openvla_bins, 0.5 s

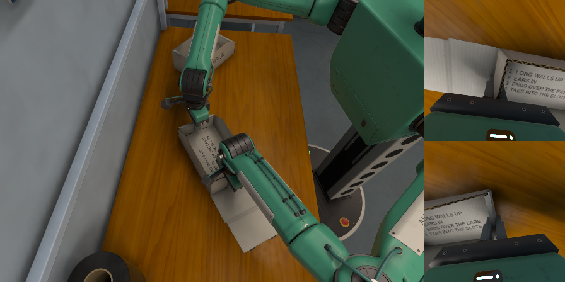R -55 -55 930, -3 54 84, -46 -76 47, 9. L 54 135 835, -4 54 84, -46 -75 46, 3. Base. Camera 789, 3 -54 -84

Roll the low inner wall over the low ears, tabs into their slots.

128 137 142 128 128 128 10 128 128 128 128 128 128 42 128 128 128
